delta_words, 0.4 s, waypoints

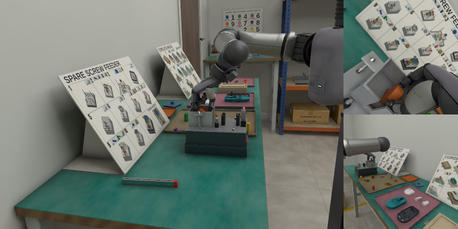R 79 261 834, -1 100 0, -96 -1 28, 11, tips 13 22 105, 13 53 105, 6 37 55, -8 35 49. Base. Camera 369, -2 30 95, 100 6 0

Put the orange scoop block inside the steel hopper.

R left 1 tipaway 0 open 11t500493500i499508501m500500500r500500500 B500500500
